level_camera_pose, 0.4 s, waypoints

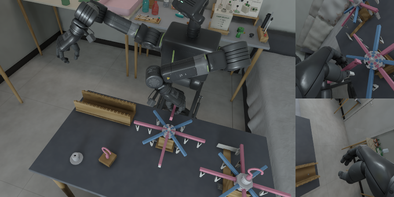R -318 521 715, -8 97 22, -88 4 -47, 23, tips 15 28 125, 24 66 126, 6 66 125, -10 40 66, -22 39 60. L 161 674 562, 6 98 21, -96 0 29, 7, tips 14 -36 124, 24 -58 126, 7 -58 126, -10 -43 56, -22 -42 51. Base. Camera 861, 4 73 68, 100 -6 0
R420630429492597522412504453023t500500500i500500500m500500500r500500500l500500500 L540668391506598521404500529007t500500500i500500500m500500500r500500500l500500500 B500500500

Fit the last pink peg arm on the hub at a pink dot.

R420630429492597522412504453024r500501499 L540678391506598521404500529000t501481493i498510496m499510495l501501501
